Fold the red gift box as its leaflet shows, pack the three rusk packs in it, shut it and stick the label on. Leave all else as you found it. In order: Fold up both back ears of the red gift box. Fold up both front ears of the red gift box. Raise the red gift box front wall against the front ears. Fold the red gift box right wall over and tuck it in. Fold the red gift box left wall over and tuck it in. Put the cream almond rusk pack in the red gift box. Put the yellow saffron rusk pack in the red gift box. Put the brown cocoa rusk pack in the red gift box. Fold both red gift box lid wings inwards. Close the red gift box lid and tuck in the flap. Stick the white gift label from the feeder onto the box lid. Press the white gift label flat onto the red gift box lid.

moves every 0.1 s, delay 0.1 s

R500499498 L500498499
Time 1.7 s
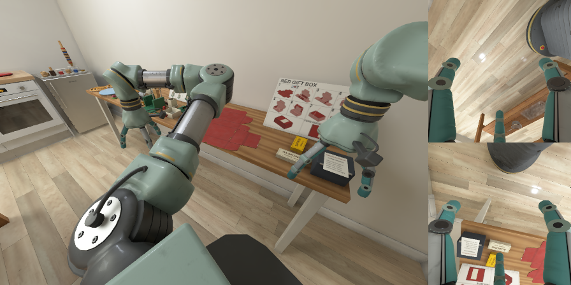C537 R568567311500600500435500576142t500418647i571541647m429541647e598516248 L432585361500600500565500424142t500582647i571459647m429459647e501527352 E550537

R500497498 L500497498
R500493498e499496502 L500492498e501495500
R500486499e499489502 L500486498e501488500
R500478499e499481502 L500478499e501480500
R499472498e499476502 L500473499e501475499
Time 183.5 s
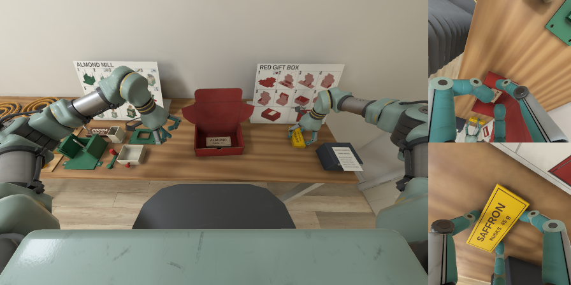C555 R612648364500600500600500493075t500452647i538522647m462522647e619560300 L454615339521598501416517552009t500500647i516491608m483491609e385570299 E500555

Ri496497500m499500500
Rt500501500i499499500m501499500
Rt500505500i496497499m506496499
Rt500509499i493495498m510494498
Ri493495498
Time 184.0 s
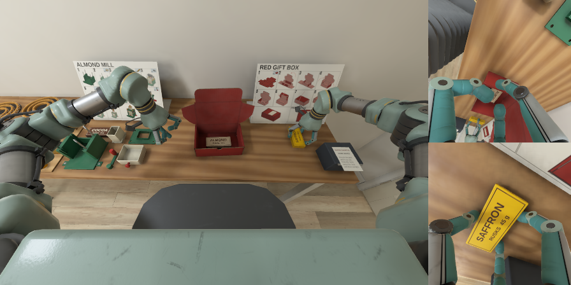C555 R612648364500600500600500493070t500453646i535521646m465521646e619560300 L454615339521598501416517552009t500500647i516491608m483491609e385570299 E500555

Rt500509499i493494499m506495499
Rt500509499i495494499m503495499
hold
Rt500508499i497494499m502494499
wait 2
R500495499
R500477499
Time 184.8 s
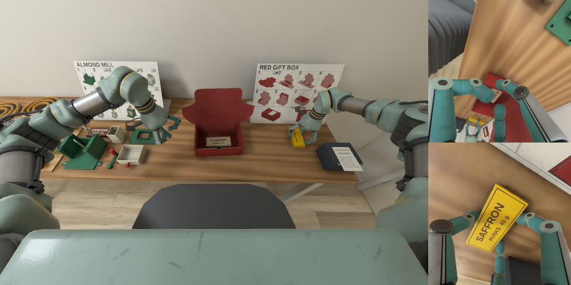C555 R612648364500600500600500493067t500453646i533520646m467520646e619559300 L454615339521598501416517552009t500500647i516491608m483491609e385570299 E500555

R499457499i498493499m501494500
R499440499
R495437497500502500500
R482443492500507500500
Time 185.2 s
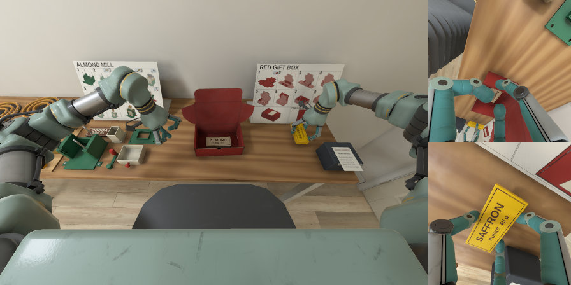C555 R612634364500600500600500493067t500453646i533520646m467520646e623550297 L454615339521598501416517552009t500500647i516491608m483491609e385570299 E500555

R464453486500514500500
R446470479499521500500
R434484475499526500500
R427494474499528500500
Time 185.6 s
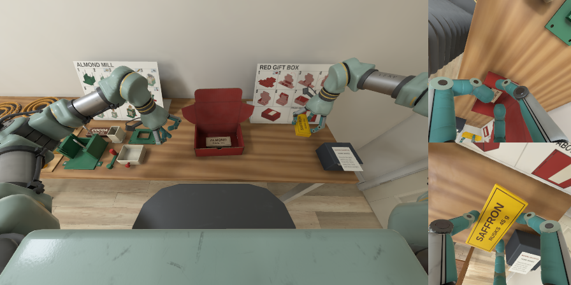C555 R600620359500600500597500475067t500453646i533520646m467520646e624543295 L454615339521598501416517552009t500500647i516491608m483491609e385570299 E500555

R425497476500530500500
R424498480500530500500
R423498485500531500500e471503529
R422498492500531500500e460504536
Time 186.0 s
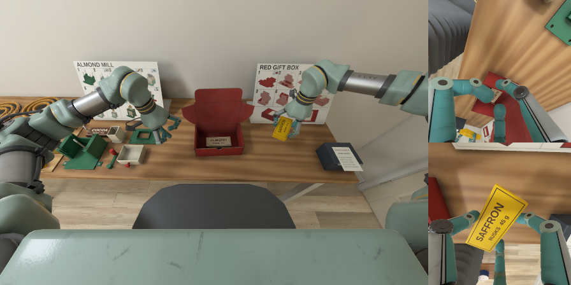C555 R574619352501600500582500443067t500453646i533520646m467520646e618544302 L454615339521598501416517552009t500500647i516491608m483491609e385570299 E500555

R422498497500531501500e455505537
R422500500500530501500
R422499501500530501500
R422498501500530500500
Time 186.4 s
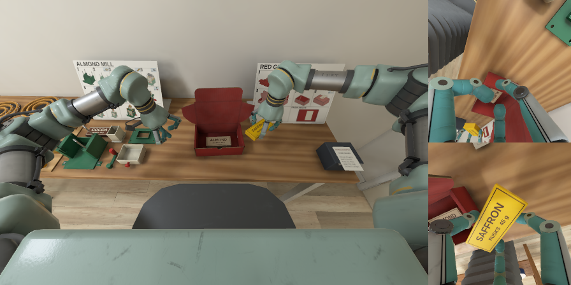C555 R546618350500600500556500417067t500453646i533520646m467520646e602545314 L455615339521598501416517552009t500500647i516491608m483491609e385570299 E500555

R423499500500530500500
R424499501500530500500
R429503501501528500500
R444517500501522500500
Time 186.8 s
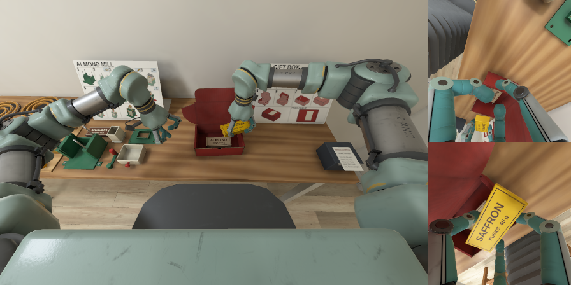C555 R519619351500600499523499403067t500453646i533520646m467520646e580549324 L455615339521598501416517552009t500500647i516491608m483491609e385570299 E500555

R462533500501515500500
R482546499500508501500
R494550499
R501543498
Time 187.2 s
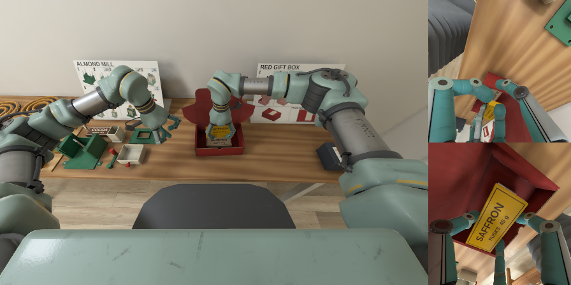C555 R506630351500600499506499400067t500453646i533520646m467520646e570559325 L455615339521598501416517552009t500500647i516491608m483491609e386570299 E500555

R501533498
R501517499501500500500
R501507499
R501500499
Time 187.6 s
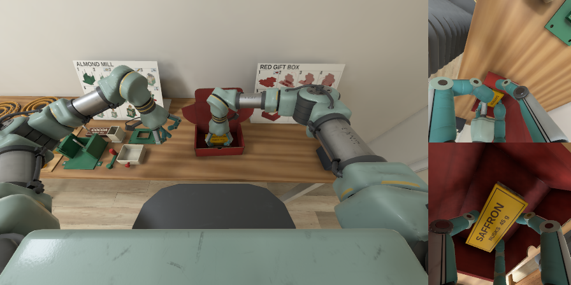C555 R506642351500600500505500400067t500453646i533520646m467520646e569565324 L455615339521598501416517552009t500500647i516491608m483491609e385570299 E500555

hold
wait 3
R502498499
R503498499
hold
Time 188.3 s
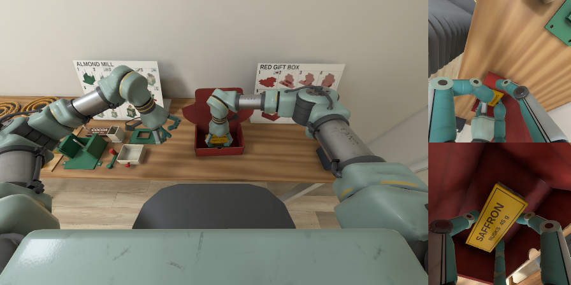C555 R506642351500600500505500400067t500453646i533520646m467520646e569565324 L455615339521598501416517552009t500500647i516491608m483491609e386570299 E500555

hold
hold
Rt500507499i499495499m501496499 L488498489502511500500
Rt500502500i500498500m500498500 L475498479505522500500
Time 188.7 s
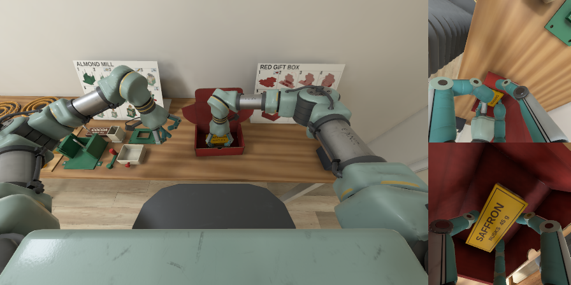C555 R506642351500600500505500400067t500452646i533520646m467520646e569565324 L454615338521598501418517554009t500500647i516491608m483491609e385570298 E500555

Rt500499500i501500500m499500500 L464498471507531501500
R500495498t500498500i502501500m498501500 L463499470508533501500
R501479498t500497500i503502500m497502500 L463499470507533501500
R502461499t500497500i504502500m496502500 L464499471507533500500
